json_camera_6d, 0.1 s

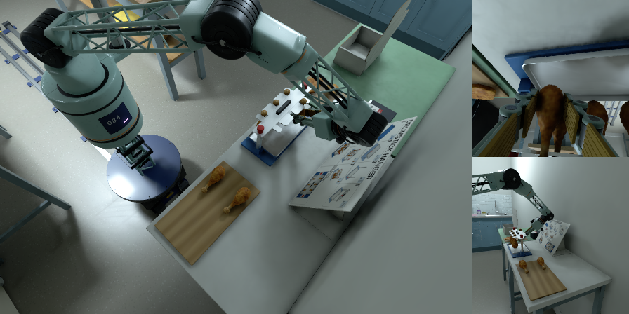R 263 -171 1069, -34 -26 90, -88 42 -21, 42. Base. Camera 956, -1 -47 -88
{"arm": {"position": [0.263, -0.171, 1.069], "rotation": [0.329, 0.869, 0.370, -0.881, 0.424, -0.211], "gripper": 0.042}, "base": [0.000, 0.000, 0.000]}

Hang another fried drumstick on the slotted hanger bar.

{"arm": {"position": [0.262, -0.171, 1.072], "rotation": [0.328, 0.868, 0.373, -0.881, 0.423, -0.211], "gripper": 0.035}, "base": [0.000, 0.000, 0.000]}
